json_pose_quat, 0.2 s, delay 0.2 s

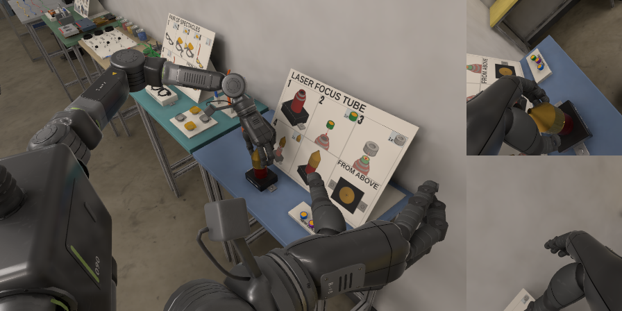R 469 -211 472, 59 79 -18, 80 -59 6, 96, tips 15 -12 123, 21 106 124, 4 106 125, -13 107 122, -28 104 102. L 475 283 97, 0 1 -100, -30 95 1, 50, tips 15 -14 124, 23 -80 125, 6 -80 125, -10 -41 66, -22 -39 60. Base. Camera 297 -415 756, 11 74 -66, 95 -27 -14
{"right": {"position": [0.469, -0.211, 0.472], "rotation": [0.270, -0.676, -0.362, -0.583], "gripper": 0.096, "thumb": [0.015, -0.012, 0.123], "index": [0.021, 0.106, 0.124], "middle": [0.004, 0.106, 0.125], "ring": [-0.013, 0.107, 0.122], "little": [-0.028, 0.104, 0.102]}, "left": {"position": [0.475, 0.283, 0.097], "rotation": [0.002, 0.151, -0.988, -0.003], "gripper": 0.050, "thumb": [0.015, -0.014, 0.124], "index": [0.023, -0.080, 0.125], "middle": [0.006, -0.080, 0.125], "ring": [-0.010, -0.041, 0.066], "little": [-0.022, -0.039, 0.060]}, "base": [0.000, 0.000, 0.000]}

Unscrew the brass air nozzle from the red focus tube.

{"right": {"position": [0.470, -0.211, 0.472]}, "left": {"position": [0.476, 0.281, 0.096], "rotation": [0.000, -0.279, -0.960, 0.000], "middle": [0.007, -0.079, 0.125], "little": [-0.021, -0.039, 0.060]}}
